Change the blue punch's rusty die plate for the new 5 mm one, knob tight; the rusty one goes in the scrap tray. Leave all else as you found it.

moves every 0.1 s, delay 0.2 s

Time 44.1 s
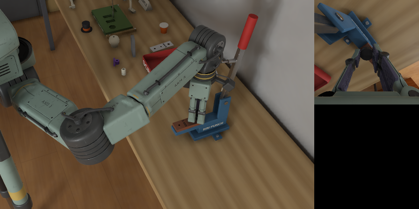C545 R533710452500600500472500404028e466667393

R500500500500557500500
R500500500500559500500e496486502
R500501499500558500500
R500500499500559500500e495485502
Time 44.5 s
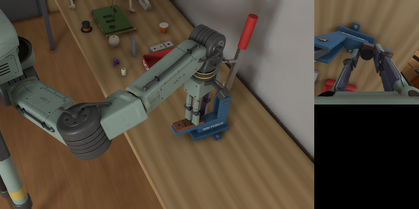C545 R533709452500600500420500440035e465663394

R500500500500559500500
R500500500500560500500
R500500500500559500500e499498500
R500500500500559500500
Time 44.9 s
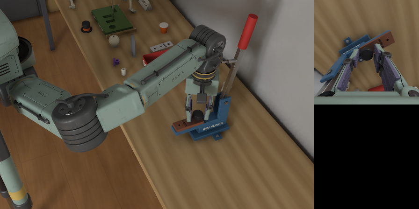C545 R533709451500600500402500522035e463657394

R500500501500559500500e501503500
R500500500500559500500
R500500500500559500500e501503499
R500500500500558500500
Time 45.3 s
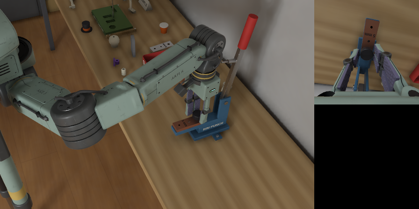C545 R533709451500600500453500588035e463656395

R500501500500559500500
R500501500500559500500e500503499
R500500500500558500500
R500500500500560500500e501502500
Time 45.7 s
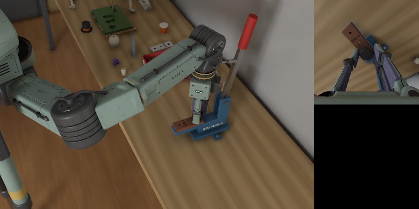C545 R533710451500600500537500593035e463656395

R500500500500560500500
R500500500500555500500
R500500500500535500500
R500500500500513500500
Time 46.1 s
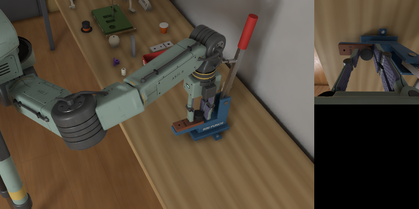C545 R533710451500600500594500533035e463656395

hold
hold
R500500500500498500487
R500500500500493500500
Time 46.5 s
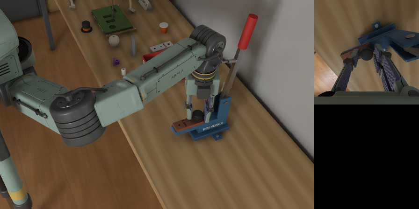C545 R533710451500600500600500502035e463654395

R500500500500473500500
R500500500500452499500
R500500500501441500500e504516496
R500499500500440500500
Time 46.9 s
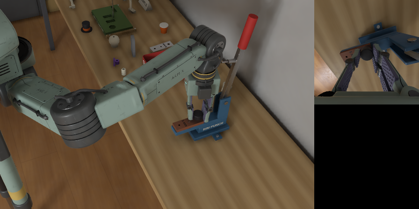C545 R533710451500600500598500519029e463656395

R500499501500439500490e504514498
R500499501500439500500
R500499500500439500500e504513499
R500499500500440500500
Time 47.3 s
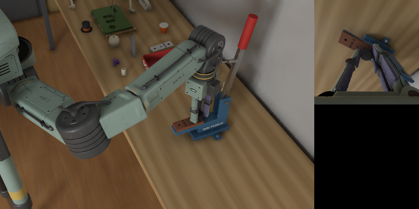C545 R533710451500600500550500587028e465663393

R500499500500439500500e500500500
R500499500500439500500e499494501
R500499500500440500500e500500500
R500498500500440500500e501500501
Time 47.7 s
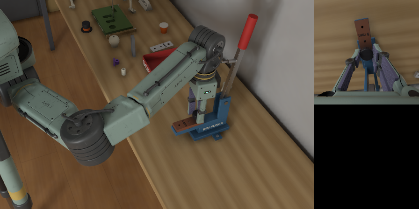C545 R533710451500600500464500593028e466667393

R500498500500440500500e499495501
R500498500500439500500e500500500
R500498500500440500500e502505500
R500498500500439500500e499497500
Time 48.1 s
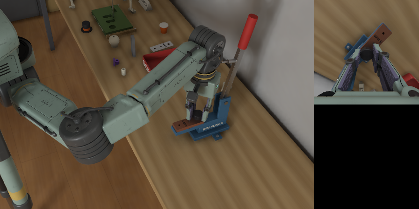C545 R533710451500600500405500532028e466666393

R500498500500440500500e500497501
R500498500500440500500e501503500
R500498500500441500500e498495500
R500498500500443500500e499494501
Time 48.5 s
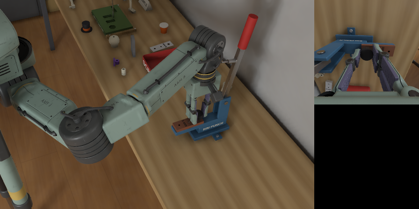C545 R533710451500600500415500447028e466666393

R500499500500464500500
R500500500500486500500
hold
hold
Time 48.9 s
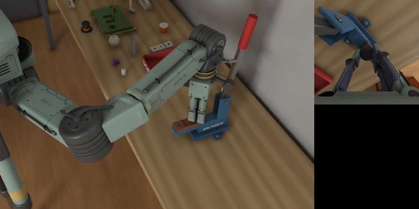C545 R533709452500600500473500404028e466666393

R500497500
R500494500
R500492500
R500491500
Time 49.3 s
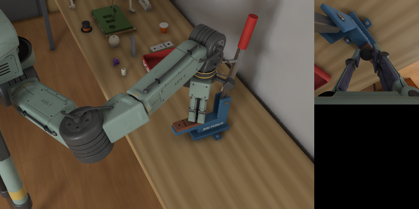C545 R533708451500600500475500403028e466666393

R501488497500504500500
R502487492500510500500
R504492483500521500500e492491496
R506499475500531500500e489493493
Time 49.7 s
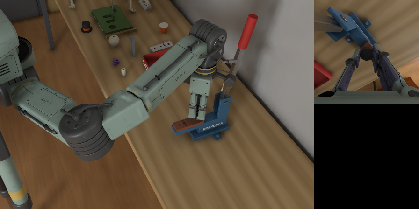C545 R533704451500600500473500404028e466664394

R507502469500538500500e488494492
R508503468500541500500e488495492
R508507467500544500500e488496492
R508514469499542500500e490500493
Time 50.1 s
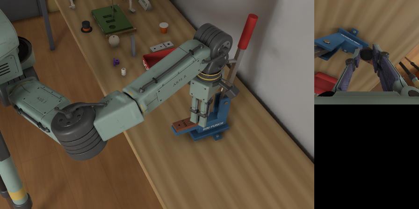C545 R535703442500600500437500422028e463661392

R506527477499536500500e493507492
R503537487499527499500e496513492
R501536495500517499500e497514493
R500529498500510500500e498512495
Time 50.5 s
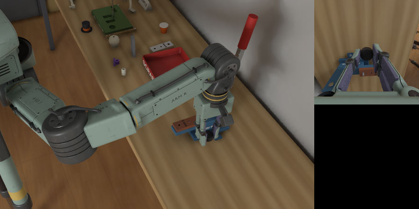C545 R538709429500600500404500472028e459662389

R500520500500505500500
R500514501500503500500
R500511500
R500509500
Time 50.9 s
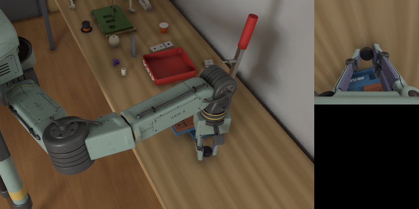C545 R539722428500600500401500489028e458667387

R500506500
hold
hold
R500500500500501500517
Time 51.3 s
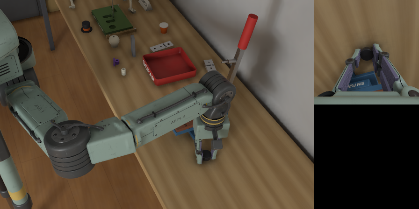C545 R539726428500600500400500491028e458669386

hold
R500500500500500500500
hold
hold
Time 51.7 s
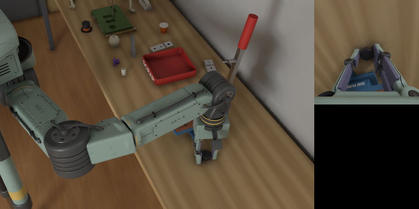C545 R539726428500600500400500491036e458669386

hold
R500496500500501499500
R500490500501504498500
R500480500502507497500e494489499
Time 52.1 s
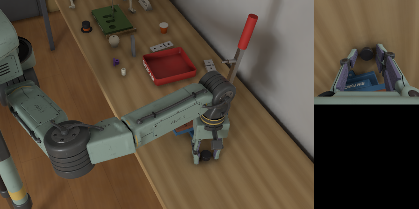C545 R539726428500600500400500491045e458669386

R500472500503509496500e491485498
R499464502504514494500e488483497
R497459506506521492500e483483495
R493466512508528492500e479485493
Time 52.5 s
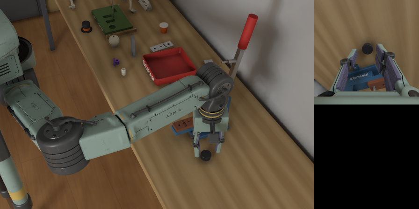C545 R539716428506600503400506503045e456665385

R488479519510533492500e477489491
R484492524512535493500e476493490
R482497526514536494500e476495490
R482499526515535495500e477495491
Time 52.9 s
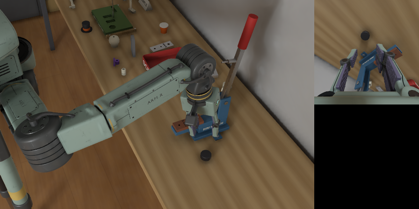C545 R535704434520597509412514544045e447659383

R483500525516534495500e479498492
R488504521514528496500e488511491
R494511516511519498500e498518493
R499515511507511499500e503516496
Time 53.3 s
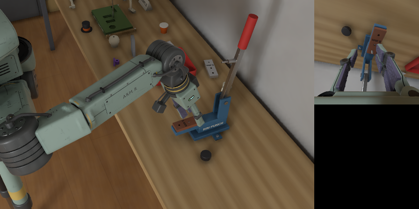C545 R528704445535592515445507584045e437657379

R501514505503505500500e503509498
R501512502e502505499
R501511500
R501508500
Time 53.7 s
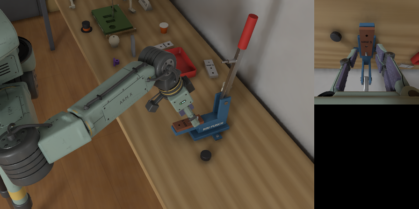C545 R527709449539590517459500591045e437662377

hold
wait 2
R500500500500500500460
R500500500500500500460
R500500500500500500460
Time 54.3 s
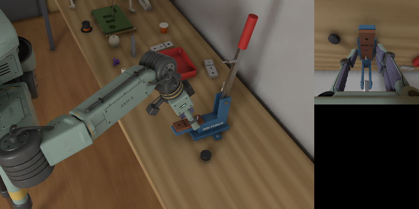C545 R528712449539591518458500591045e438664377

R500500500500500500460
hold
hold
hold
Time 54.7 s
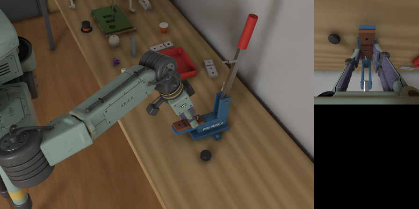C545 R528712449539590518458500591030e438664377

hold
R500497500
R500493500
R500489500
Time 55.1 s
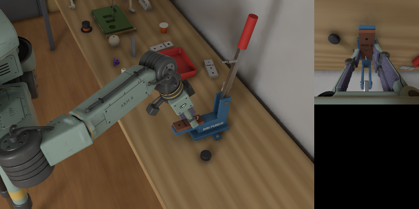C545 R528712449539590518458500591029e438664377

R500488500
R500487500
R500487500
R499486501e499492502
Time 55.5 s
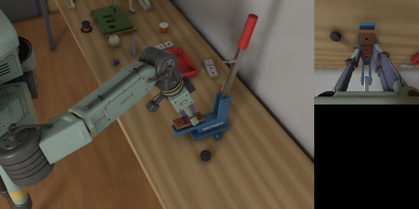C545 R528709449539590518458500591029e438663377

R499483503500499500500e500489504
R498484512500497500500
R496490528500493501500
R493496541499491501500
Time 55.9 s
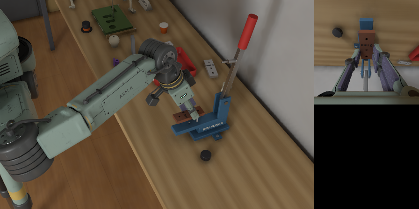C545 R527703449539591518458500591029e437660378

R492500548499489501500e526492516
R491501551500488500500e527492518
R491501552500488500500e534504519
R491501551500488500500e537513519
